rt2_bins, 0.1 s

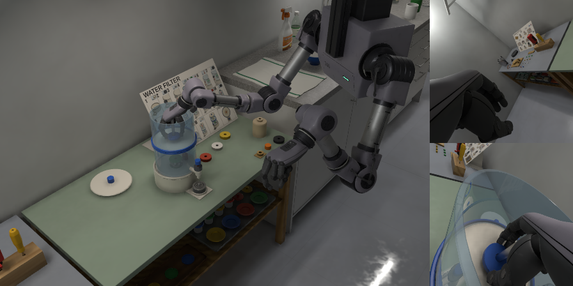R 640 -288 241, 0 3 -100, 96 -27 -1, 47, tips 15 15 124, 23 77 125, 5 77 125, -12 43 56, -28 40 51. L 495 360 437, 25 26 -93, -97 -1 -26, 24, tips 15 -27 124, 22 -67 126, 5 -66 125, -11 -40 66, -27 -38 59. Base. Camera 945 1213 1245, -25 -78 -57, -95 33 -3

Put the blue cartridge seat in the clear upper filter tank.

0 128 128 128 128 128 128 165 126 112 130 129 136 130 128 135 130 128 127 128 128 128 128 128 128 128 128 128 128 190 128 128 128 128 128 128 128 128 128 128 128 128 128 128 128 128 128 128
